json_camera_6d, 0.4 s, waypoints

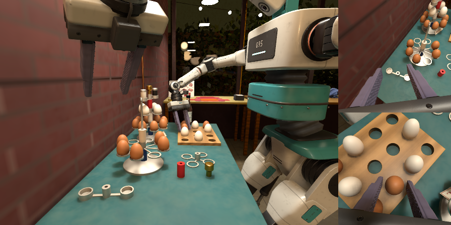R 90 94 1032, 23 96 -16, -85 12 -52, 56. L -123 -50 348, -37 57 73, 85 -12 52, 59. Base. Camera 339, -1 -98 -21
{"right": {"position": [0.090, 0.094, 1.032], "rotation": [0.480, -0.256, -0.839, -0.847, 0.116, -0.519], "gripper": 0.056}, "left": {"position": [-0.123, -0.050, 0.348], "rotation": [-0.384, -0.813, 0.438, 0.845, -0.119, 0.521], "gripper": 0.059}, "base": [0.000, 0.000, 0.000]}

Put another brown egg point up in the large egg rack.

{"right": {"position": [0.090, 0.094, 1.032], "rotation": [0.480, -0.256, -0.839, -0.847, 0.115, -0.519], "gripper": 0.040}, "left": {"position": [-0.123, -0.050, 0.349], "rotation": [-0.384, -0.813, 0.438, 0.846, -0.120, 0.520], "gripper": 0.059}, "base": [0.000, 0.000, 0.000]}
